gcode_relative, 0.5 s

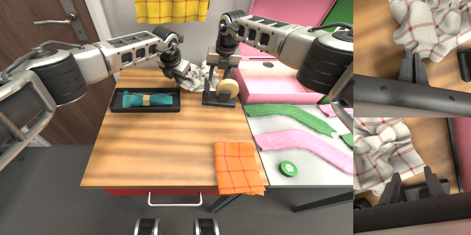R 629 -164 852, 8 -1 -100, -14 -99 0, 44. L 625 -10 842, 30 -22 -93, -59 -81 0, 3. Base. Head 0 52. Camera 115 0 1249, 62 0 -79, 0 -100 0

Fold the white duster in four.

T1 G91 G1 X0.1 Y0.6 Z-3.9
T2 G91 G1 X-0.3 Y1.8 Z1.2 A0.1 B0.2 C1.0 S3.9
